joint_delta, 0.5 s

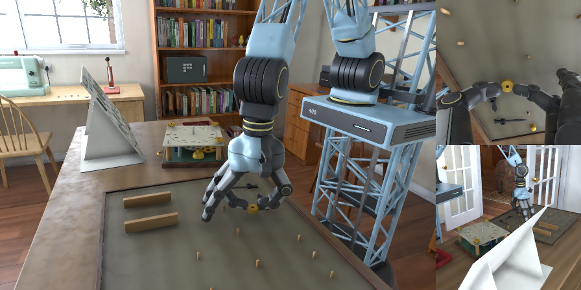R joints -12 35 13 112 -13 35 60, 608 236 37, 0 0 -100, 90 -45 0, 17, tips 0 -23 158, 30 99 174, 0 17 161, -30 102 173. Torso joints 475. Base. Camera 912 663 396, -42 -83 -38, -89 45 2

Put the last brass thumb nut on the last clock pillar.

R534443519494519562445485t500506497i500496502m500491495r500492503 B500500500
